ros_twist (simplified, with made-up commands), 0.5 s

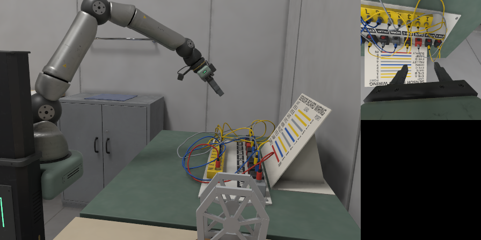R 395 -559 267, 14 -63 -77, 98 21 0, 70. Base. Camera -896 -620 413, 97 16 -21, 17 -98 3

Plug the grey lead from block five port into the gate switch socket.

twist: {linear: {x: -0.026, y: 0.209, z: -0.040}, angular: {x: -0.29, y: -0.06, z: -0.09}}
gripper: {position: 0.070}
cmd_vel: {linear: {x: 0.000, y: 0.000}, angular: {z: 0.000}}
